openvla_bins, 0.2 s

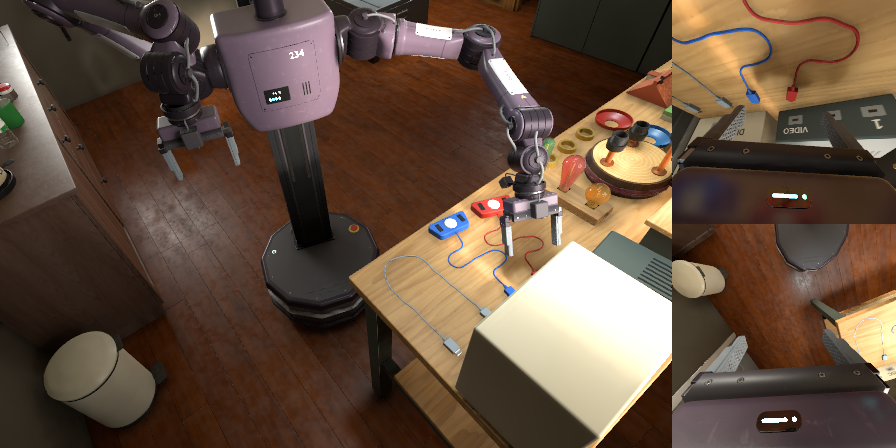R -268 -121 851, 10 66 75, 95 -28 12, 110. L 468 50 973, 17 95 25, 98 -20 9, 110. Base. Camera 891, -10 -66 -75

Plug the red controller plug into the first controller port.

128 128 128 128 128 128 255 138 125 134 129 130 123 255 128 128 128
